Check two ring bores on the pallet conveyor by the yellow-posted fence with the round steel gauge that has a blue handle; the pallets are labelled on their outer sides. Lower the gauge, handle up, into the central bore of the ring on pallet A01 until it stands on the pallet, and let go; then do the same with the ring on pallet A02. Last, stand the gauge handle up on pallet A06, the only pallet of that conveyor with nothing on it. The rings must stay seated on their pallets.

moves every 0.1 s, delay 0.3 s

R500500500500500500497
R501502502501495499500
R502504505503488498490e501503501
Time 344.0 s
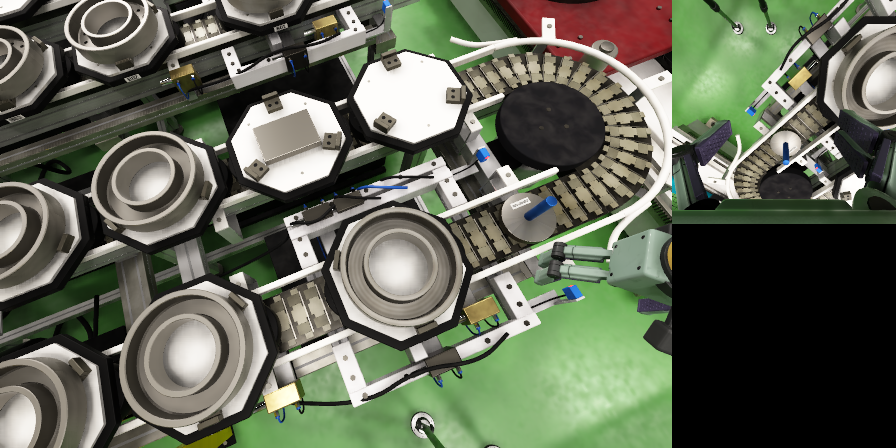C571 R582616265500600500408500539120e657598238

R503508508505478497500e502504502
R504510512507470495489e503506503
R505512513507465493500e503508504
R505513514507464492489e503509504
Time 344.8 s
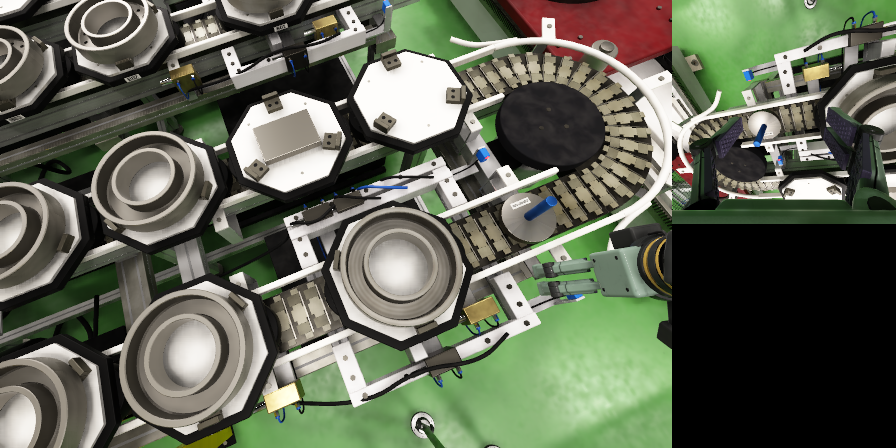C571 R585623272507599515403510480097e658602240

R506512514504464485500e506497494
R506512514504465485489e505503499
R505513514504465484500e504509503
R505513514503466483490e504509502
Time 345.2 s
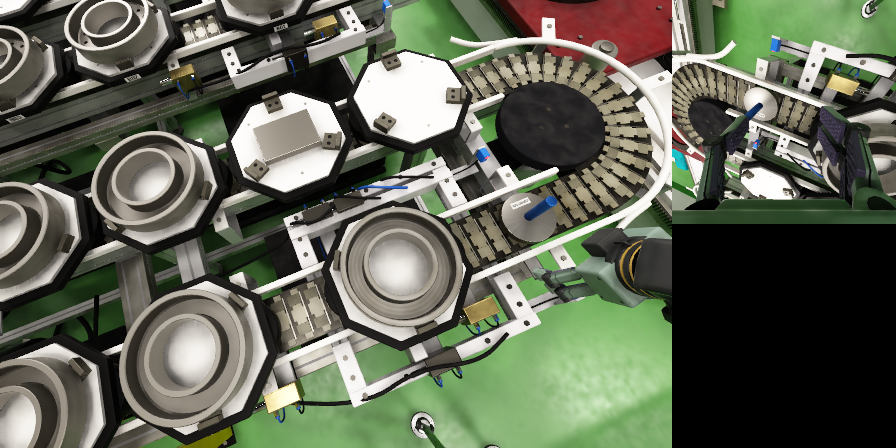C571 R587628278513595528427529438084e660604241

R505512513502467481500e503506501
R506512514502468480490e503504500
R506512514502468479500
R505512514501468478492
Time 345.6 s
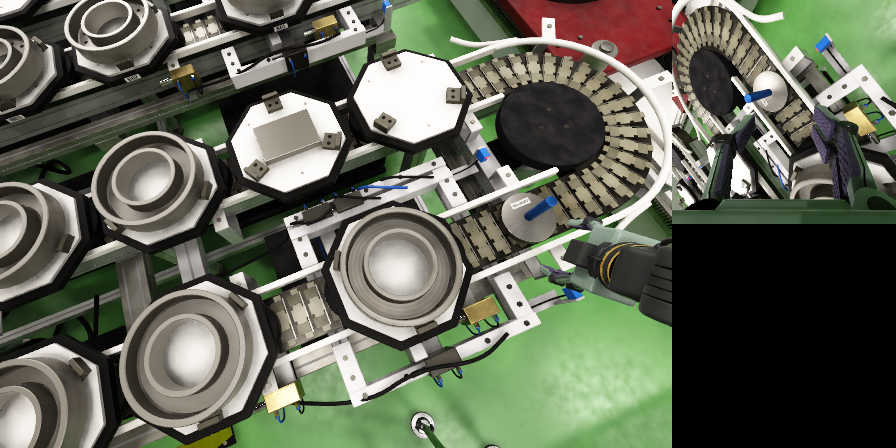C571 R589633284518590540474544414070e662606241

R505512513500470477500
R505512514500470476500
R505512514500472475500e503495495
R505512514500472474500e502493494
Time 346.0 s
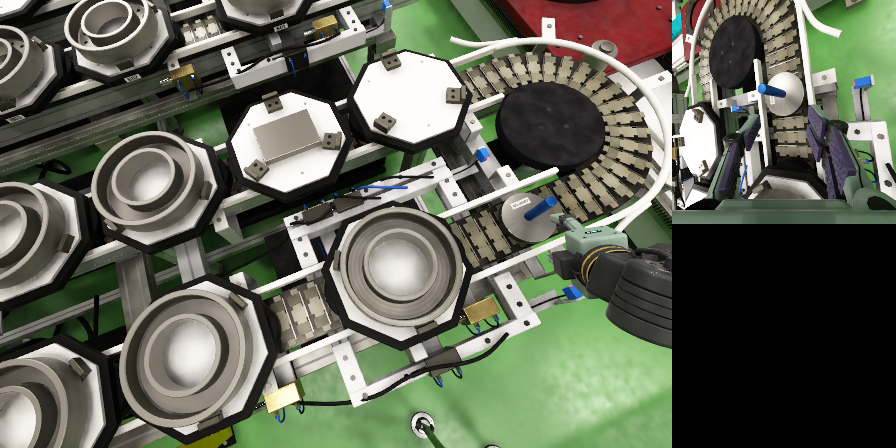C571 R591638290524582552528545416058e663608241

R505511513499473474500e502494495
R505511513498474474500e501493495
R505510511498479476500
R503507507499485483500e500500500
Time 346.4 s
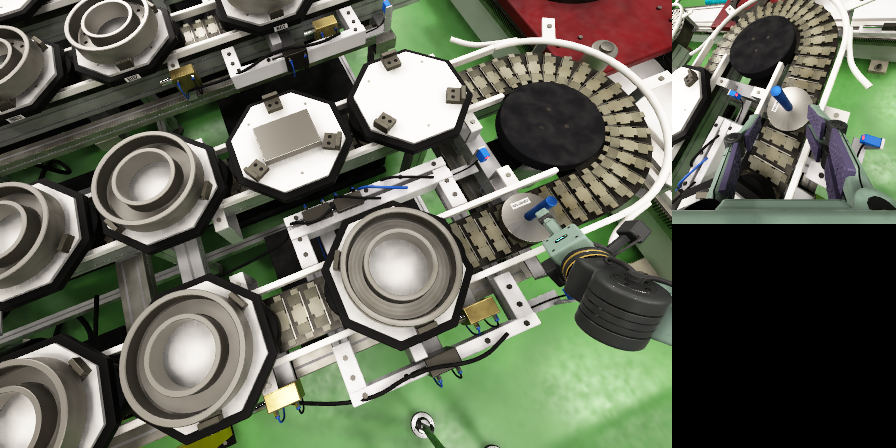C571 R593643295529572563572527436058e664607239

R501504505499491490500e501508504
R501503503e502513506
Re501510505
hold
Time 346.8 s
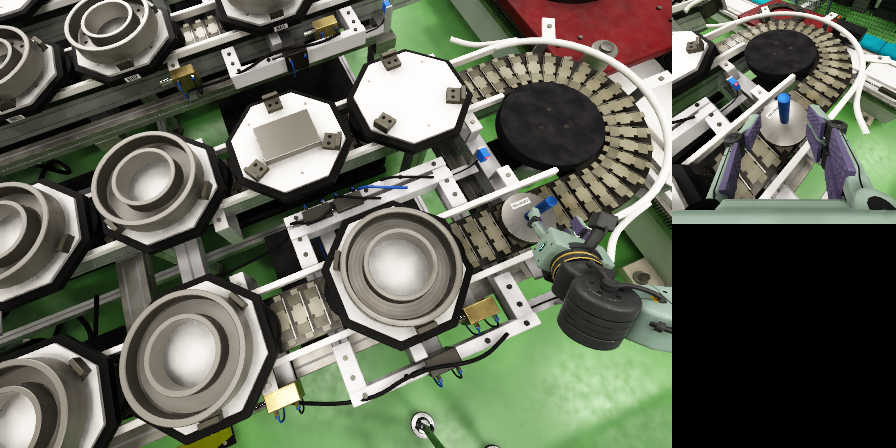C571 R595647299531565570591501459058e664605238

hold
hold
hold
R503505505
R505512510500500500494
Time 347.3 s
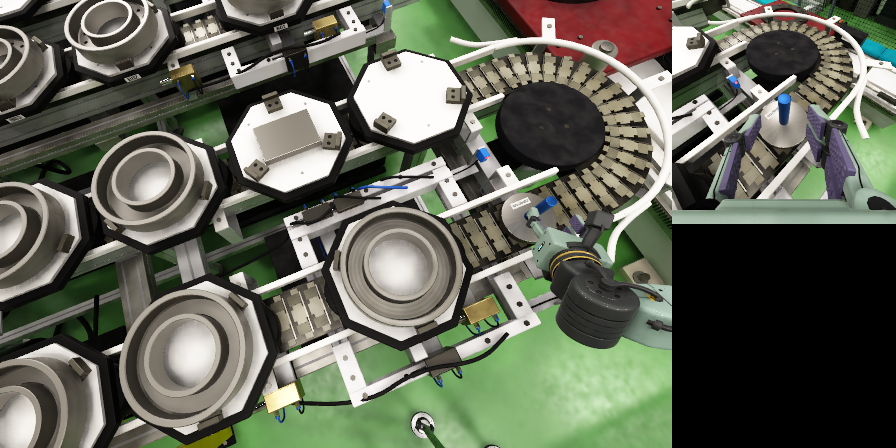C571 R595647300531565570592499460058e665608240

R509521518
R511527524500500500486
R513530526
R512528524500500500489
R509522519
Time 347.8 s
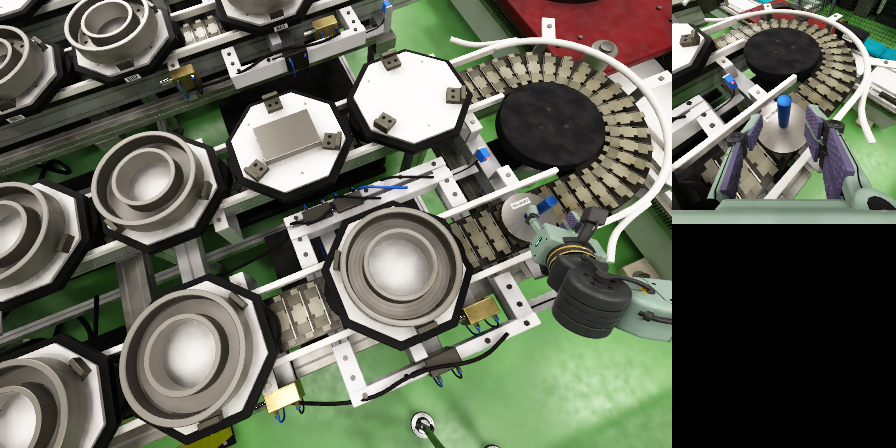C571 R597652304531565570592499460052e666611241

R505514512501499500500
R502506505
hold
R500500500
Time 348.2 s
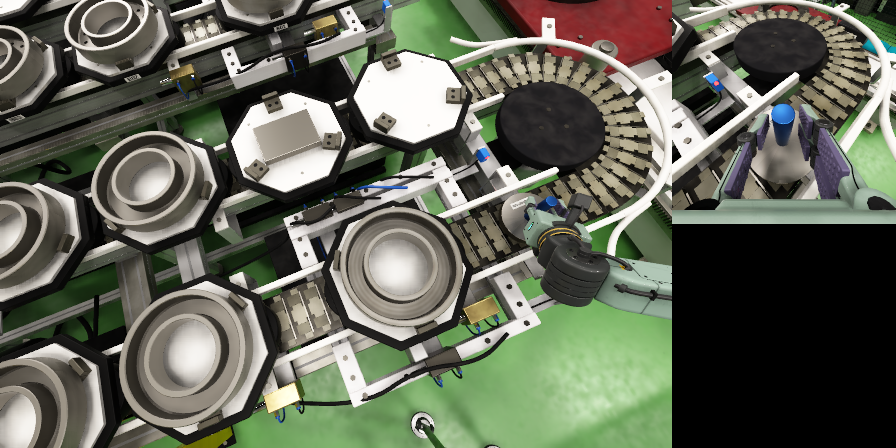C571 R602663314532565569591498459038e668618242

R500500500500500500462
hold
hold
hold
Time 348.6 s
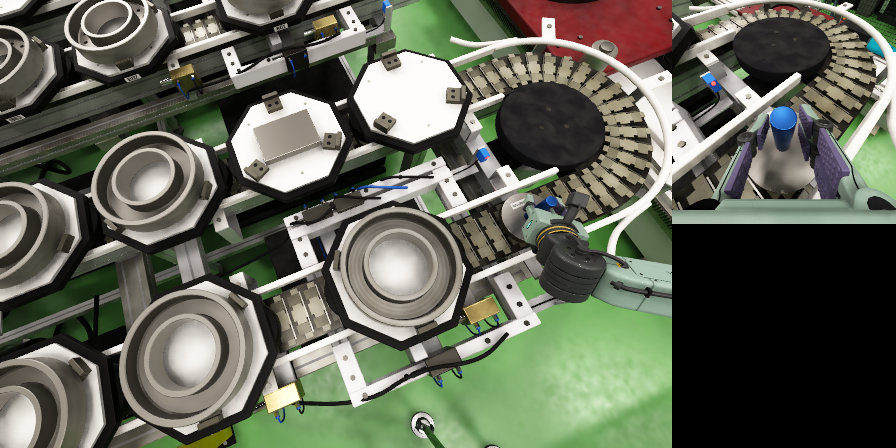C571 R602665315531564570592499460038e668619242

hold
hold
hold
hold
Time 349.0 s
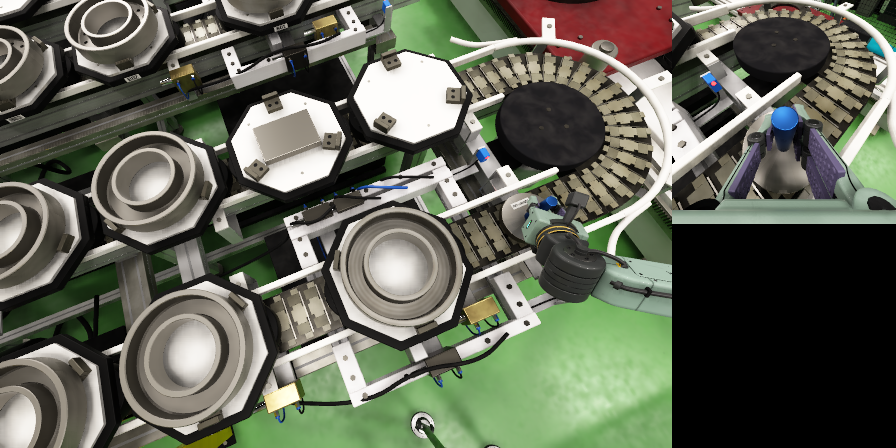C571 R602665315531564570592499460021e668619242

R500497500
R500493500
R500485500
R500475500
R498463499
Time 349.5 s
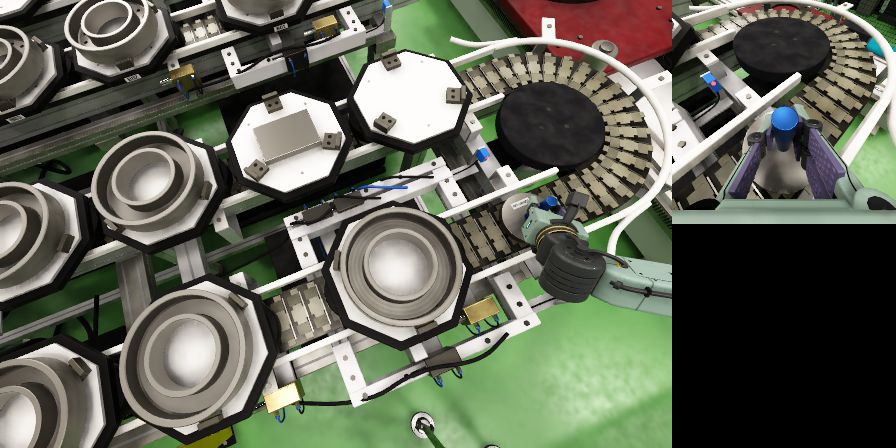C571 R602665315531564570592499460021e668619242

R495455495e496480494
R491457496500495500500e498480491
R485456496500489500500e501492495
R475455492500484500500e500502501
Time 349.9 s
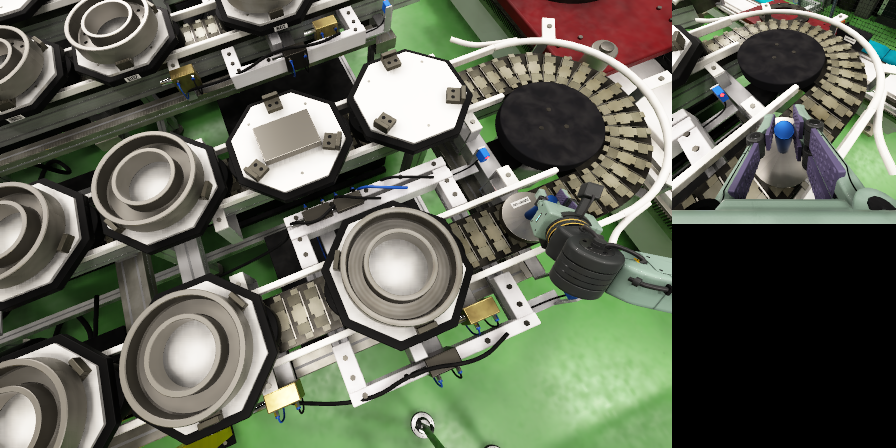C571 R602654315532564570592499460022e668615241

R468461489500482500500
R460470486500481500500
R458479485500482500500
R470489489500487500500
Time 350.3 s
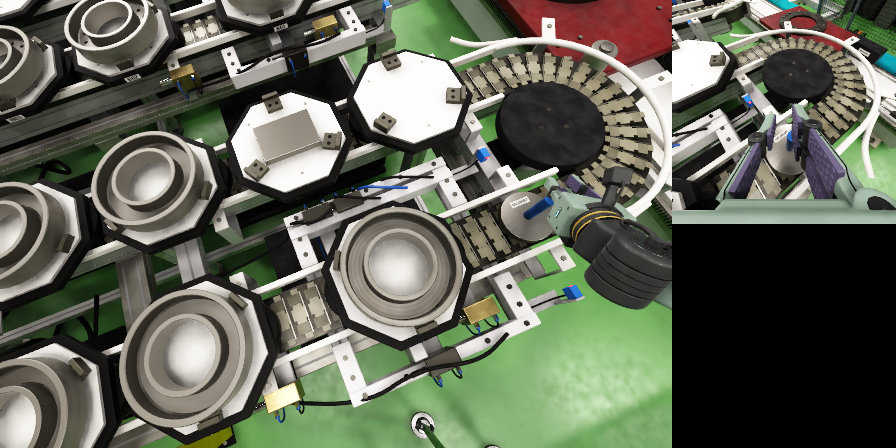C571 R594635312519564574597499476017e667611240

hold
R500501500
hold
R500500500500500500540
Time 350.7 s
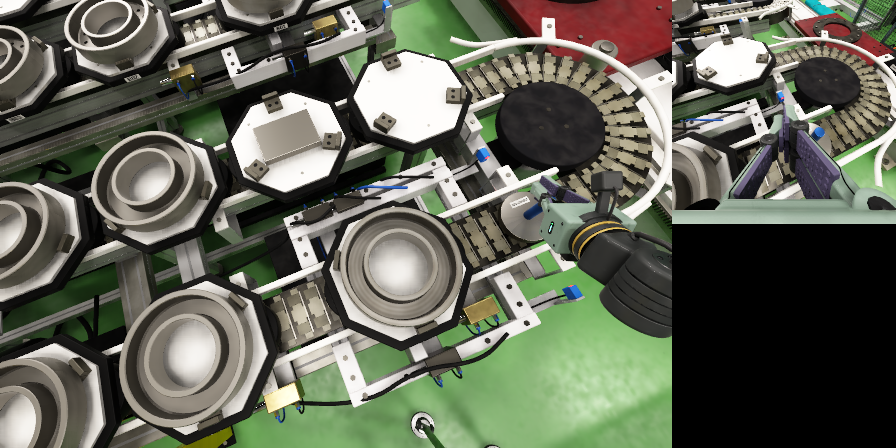C571 R581628307504564577600498496000e664610241

R503503499500500500540
R507507498500500500540
R515514495500500500540
R522521493500500500540
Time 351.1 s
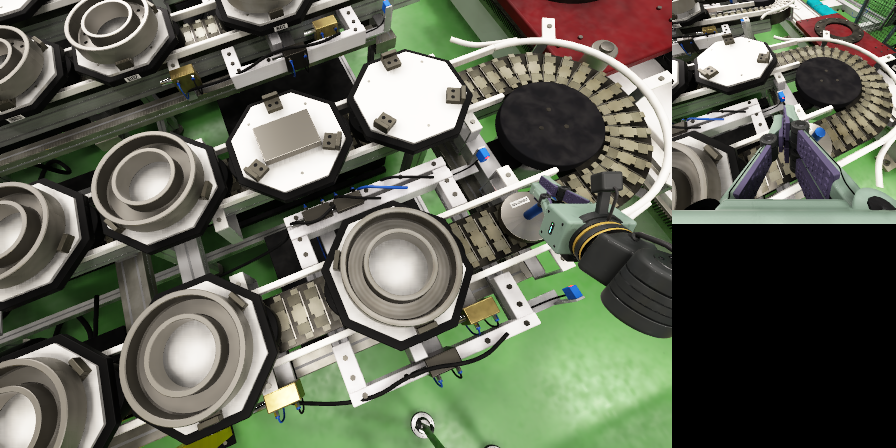C571 R581628307504564577600499497001e664610241

R526526491500500500538
R527527491
R525525492
R523522493
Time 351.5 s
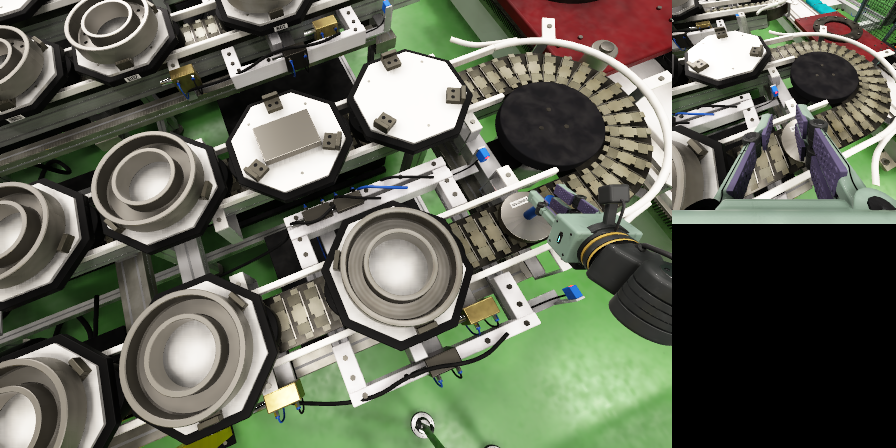C571 R588634305504564577600499497034e670614239

R517517494
R512512496
R506506498
hold
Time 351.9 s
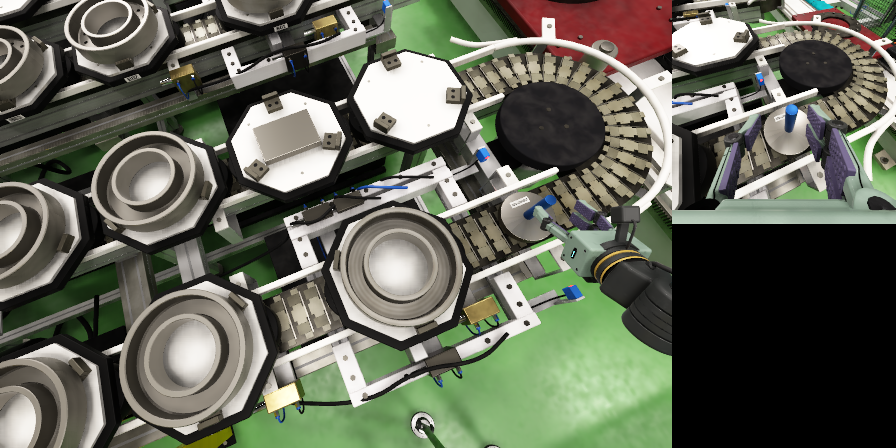C571 R598644302503564577600499497058e681622232

hold
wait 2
R500506505
R501513511500500500494
R501522518
